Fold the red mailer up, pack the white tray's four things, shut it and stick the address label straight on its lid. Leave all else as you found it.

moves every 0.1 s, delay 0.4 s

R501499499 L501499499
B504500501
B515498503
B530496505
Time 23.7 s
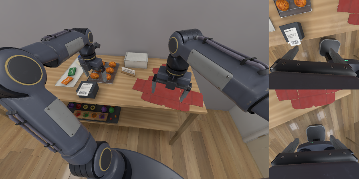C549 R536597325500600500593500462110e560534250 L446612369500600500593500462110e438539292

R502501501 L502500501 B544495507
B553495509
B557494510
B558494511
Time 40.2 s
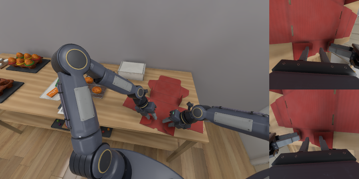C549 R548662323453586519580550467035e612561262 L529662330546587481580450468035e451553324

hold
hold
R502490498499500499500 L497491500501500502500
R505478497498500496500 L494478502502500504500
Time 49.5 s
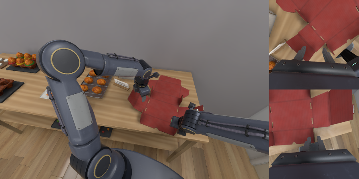C549 R561652313513593533593500463022e589542252 L511639357502599512534510407060e454543310

R500502499499500500500 L504500495503510500500
R499497494493500503500 L503500495502510501500
R497495490486500505500 L504499496502510501500
R496494489483500507500 L504500496502510501500
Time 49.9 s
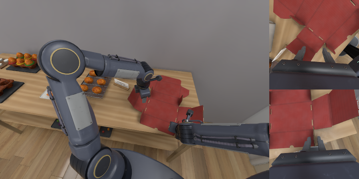C549 R561659314517588544593500463022e587544261 L513639355503599515518514403060e454542309

R495494490483500508500 L504500496502510501500
R496495491482500508500 L504500495502510501500
R496496491481500507500 L503500495502511501500
R497497493480500508500 L503500495502511501500
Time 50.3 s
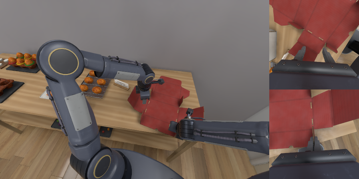C549 R561658312514593534593500463002e588543258 L515640354504598517504517402060e454542309

R498497495481500508500 L503501495502510501500
R499498498481500508500 L503501495502510501500
R500498500480500507500e515522525 L502501494502510500500
R501499503480500507500 L501500494502510500500
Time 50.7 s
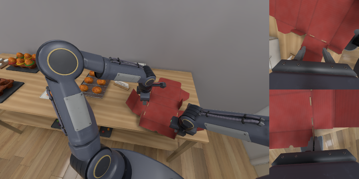C549 R559656309504599510593500463002e593545257 L516640352506598519489520403060e454542309

R502500505481500507500 L500500494502510501500
R503501506481500507500 L500501494502507501500
R504502506482500507500 L499501495501504500500
R504503507482500507500 L499501494
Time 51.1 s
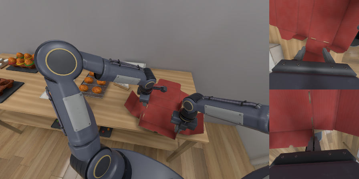C549 R559654309492598481593500462002e600554267 L518641350508597521473523407060e453542308

R504503507482500507500 L498501494
R503504506482500507500 L498501495
R503505506482500507500 L497501494
R503506506482500506500 L497501494
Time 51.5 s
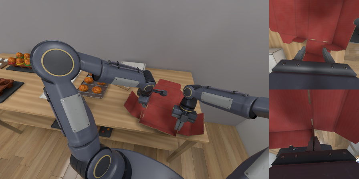C549 R560654312482588456593500462002e602565279 L518641348509597522464524410060e452542307

R503506505483500506500 L498501494
R501505502489500503500
R500504499
R500503498500500499500
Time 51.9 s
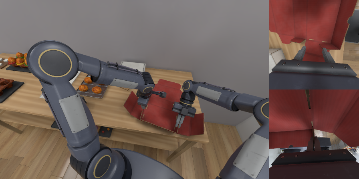C549 R561655315474573437593501462002e602574288 L517642346510597522464524410060e452541306

hold
hold
L500505499
L499510499
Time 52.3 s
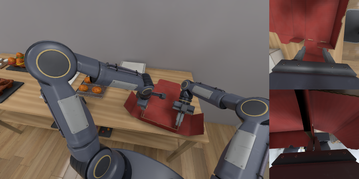C549 R562655317470560426593500462002e601583294 L517642345509597522464524410060e452541305

L499511499500501500500
R500503498500500499520 L500508499
L500505499
hold
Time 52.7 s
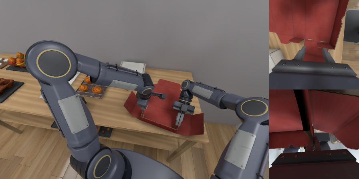C549 R562655317469560426593501462002e601583294 L517644345509597522464524410060e453541307

hold
hold
R500501498
R501498501501500499512 L500501500
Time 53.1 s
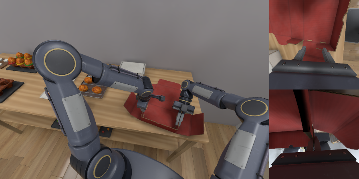C549 R562656317469560426593501462002e601584294 L517647345510597522463524410060e453542308

R505488513505500498500e499496499 L501502502
R510478526510500496500e496491498 L502504505
R513474532512500495500 L502504506
R514475534512500495500 L502504505
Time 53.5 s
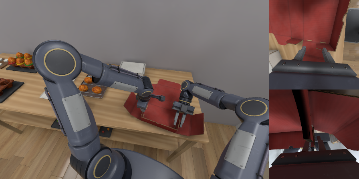C549 R562656316470560426593500462029e601584294 L516646345509597522463524410060e453542308

R515484536512500495500
R516495539512500495500 L500503501
R516503539512500495500
R515506537511500495500
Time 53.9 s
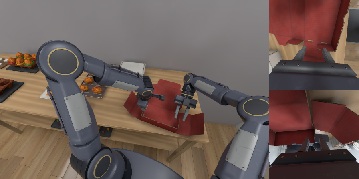C549 R566648328473571435593500462034e598579294 L517647347509597522463524410060e454543310

R509505523508500497500
R503502507
R501500500501500499500
hold
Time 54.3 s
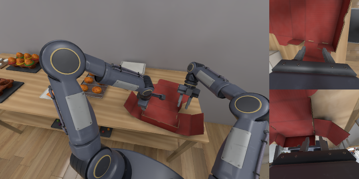C549 R573646344479583449592500462034e593582299 L518648347510597522463524410060e455543310

R499500499
R500502500499500500488
R502517506495500502500
R504532511492500504500
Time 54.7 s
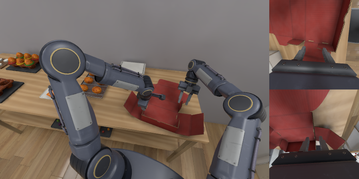C549 R575647349480586453592500462034e592583299 L518648347510597522463524410060e455543310

R504533510494500503500
R503521506
R501508502
R500502500
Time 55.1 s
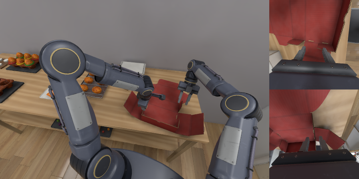C549 R576649350480584450592500462034e591587302 L518648347510597522463524410060e455543310

hold
R500500499500500500478
hold
hold
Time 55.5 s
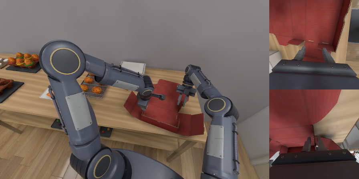C549 R577659353477581446592500462022e587599307 L518648347510597522463524410060e455543310

hold
R500498499501500499500
R499496497507500497500
R498494495514500494500
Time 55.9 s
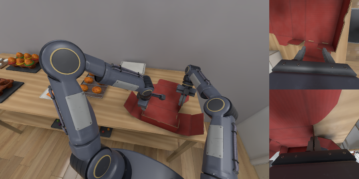C549 R577659353477581446592500462002e586599308 L518648347510597522463524410060e455543310

R498493492518500493500
R497494492518500493500
R497494493518500493500e515464471
R497495493518500493500
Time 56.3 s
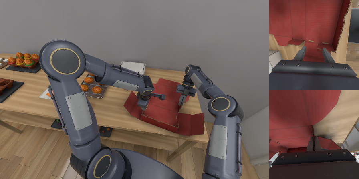C549 R577659353480585451593500462002e588596306 L518648347510597522463524410060e455543310

R497495492517500494500
R497496492517500493500
R496497492518499493500
R496497492518499493500
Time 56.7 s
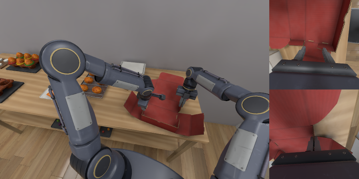C549 R576656350490596475592500462002e596576293 L518648347510597522463524410060e455543310

R497498492517500493500
R497498492517500493500
R497499491518499493500
R497499491518499493500
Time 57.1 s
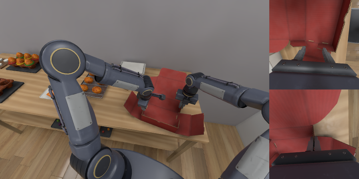C549 R574655347500600500592500462002e598563281 L518648347510597522463524410060e455543310

R497500491517500493500
R496501492517500493500
R497501492517500493500e480488496
R497502491517500493500e484493500
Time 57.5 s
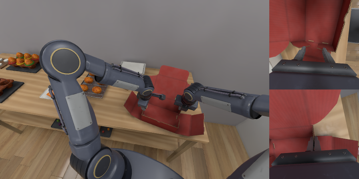C549 R573655343512595529592500462002e592551270 L518648348510597522463524410060e455543310

R497503491517500492500
R497504492517499492500 L499502498500500501500
R497505493516499493500 L499504499494499503500
R497504494516499494500 L500506500488499505500
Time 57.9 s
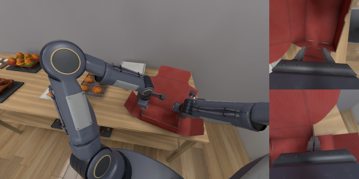C549 R572655340520585548592500461002e586546267 L518648348510597522463524410060e455543310

R497503498510500497500 L500508500485500506500
R498501500504500499520 L500508498486500505500
L500506497491500503500
hold
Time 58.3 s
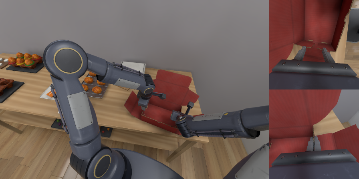C549 R571657337528568568593500462002e584548272 L518648348507598516463518409060e455544312

L499503498
hold
R500499500
R500498500499500500500
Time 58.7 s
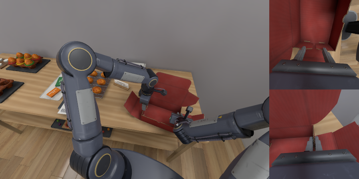C549 R570657336529563572593500462021e585551276 L518650348500600500462501407060e458548319

R500492498493500502500
R500485495486500505500
R499481494484500507500
R497482495485500507500 L499503498499500500494
R498483496485500506500e501490475 L499504498
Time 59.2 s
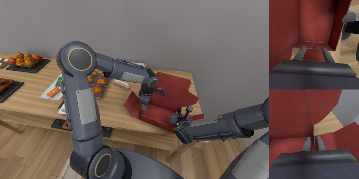C549 R570657336529563572593500462022e585551276 L518650348501600500462501407060e458548319

R499483495485500506500e508496480 L499504499500500500500
R501483492484500507500e512499484
R501484489483500507500 L499503499
R501485487482500507500
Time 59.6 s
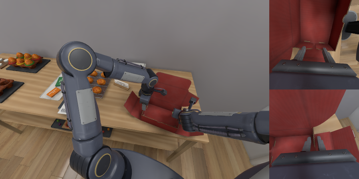C549 R570649335522580555593500462022e583541259 L518650348501600500462500407060e458549319

R502486485482500507500
R504487485482500508500
R504487485482500508500
R512490481487499509478
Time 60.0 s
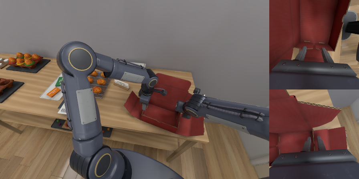C549 R570643332515591538592500462022e586541254 L518650348501600500462501408054e458548319

R526495473495499511500
R537499467501499512500
R540499465503499512500
R540502465503500512500
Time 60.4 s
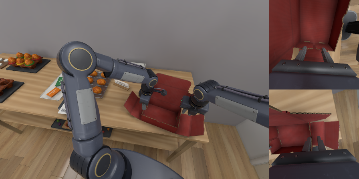C549 R572637327505599513592501461022e590543253 L518650348501600500462501408054e458548319

R539506467503500512500
R532517472503499513500
R521532480504499513500
R509545490503499512500
